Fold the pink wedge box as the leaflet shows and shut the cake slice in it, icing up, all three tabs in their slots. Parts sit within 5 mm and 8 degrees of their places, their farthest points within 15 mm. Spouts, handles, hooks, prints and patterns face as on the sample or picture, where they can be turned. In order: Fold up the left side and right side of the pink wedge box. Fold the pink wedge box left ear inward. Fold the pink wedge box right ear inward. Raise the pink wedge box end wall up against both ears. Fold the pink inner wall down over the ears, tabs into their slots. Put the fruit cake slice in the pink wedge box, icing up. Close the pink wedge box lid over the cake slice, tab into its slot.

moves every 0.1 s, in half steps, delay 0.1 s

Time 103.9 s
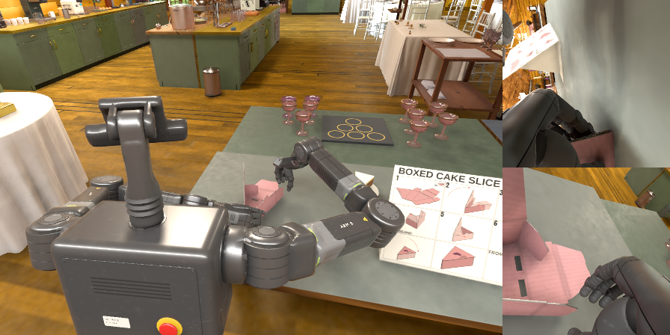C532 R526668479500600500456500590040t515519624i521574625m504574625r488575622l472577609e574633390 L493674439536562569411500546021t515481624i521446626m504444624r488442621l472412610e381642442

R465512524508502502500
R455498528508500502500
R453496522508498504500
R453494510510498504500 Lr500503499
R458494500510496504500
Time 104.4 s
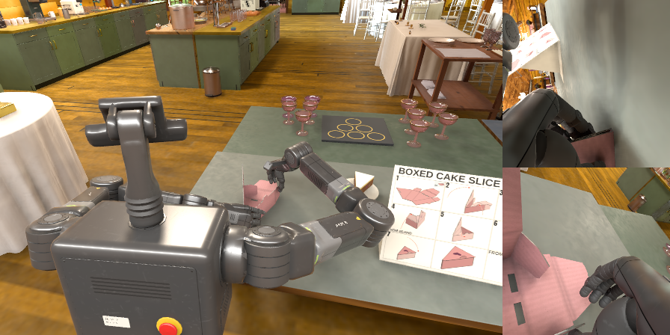C532 R515670485497600507456492590041t514518624i521574625m504574625r488575622l472577609e570636396 L493674440536563569411500546021t516482624i521446626m505445623r488443621l472412610e381642442

R463494486510496504500
R465494478510494504500t503501500
R471496473508494504500
R475496471508496504500t505499501
R481500475t507498501
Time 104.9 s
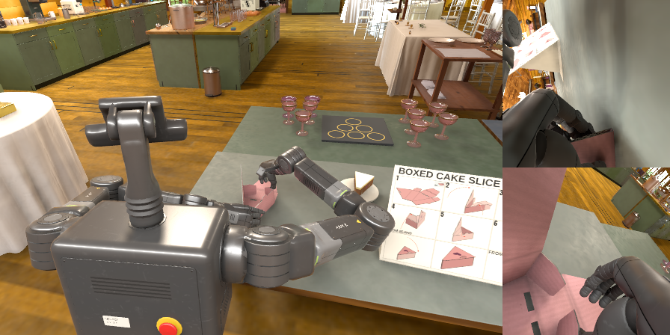C532 R508668481493599515453483587036t508523623i521574625m504574625r488575622l472577609e571638393 L493674439535563570411500545021t517482624i521446626m505445623r488444620l472412610e381642442

R487502485500498502500t510495502 L500504500500500500500
R490504498496492500500t513494502 L500506504t501459486i497527486
R492504508494486498500t515493501
R495504514494484496500t516494501
R497506516494482496500t514495500 L500504504
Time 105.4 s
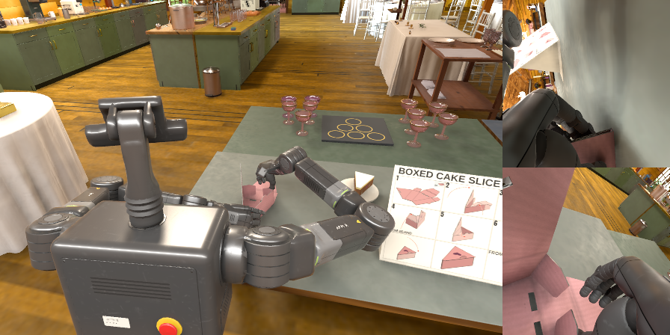C532 R508668482492599512445486582042t515518625i521574625m504574625r488575622l472577609e570638395 L493674439535562570411500545021t517482624i521447626m505446623r488444620l472412610e381642442

R497506514494482496500t510498500
R497504514494482494500
R499502516494482494500t502502500
R501502516494480494500t496503500
R499504516494474494500t492503500
